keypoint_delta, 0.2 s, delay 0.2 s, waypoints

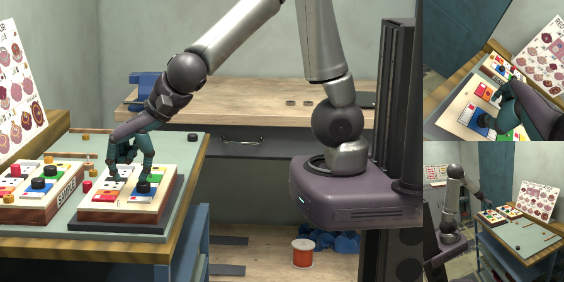R -160 453 1259, 0 100 0, -100 0 9, 20, tips 15 22 123, 16 72 125, 7 44 74, -10 40 66, -21 40 59. Base. Camera 547, 0 29 96, 100 0 0

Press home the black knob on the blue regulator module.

R502515501503500501494500502t501499501i500500500m500500499r500500500l500500500 B500500500
